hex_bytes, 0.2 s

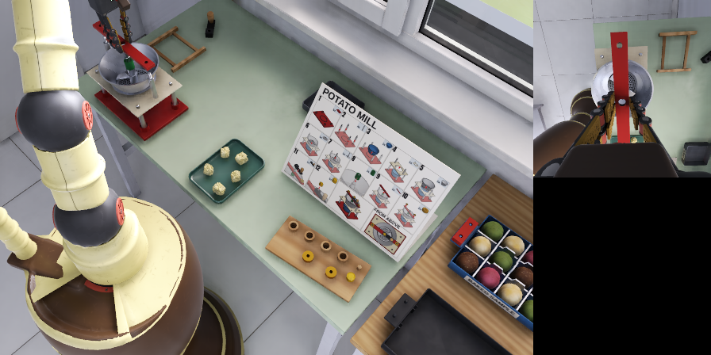R -403 983 1068, 0 100 -1, 70 1 72, 28. Base. Camera 1254, 0 85 53, 100 0 0

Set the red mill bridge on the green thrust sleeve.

7FE7FF8A8800800800DBB800800800
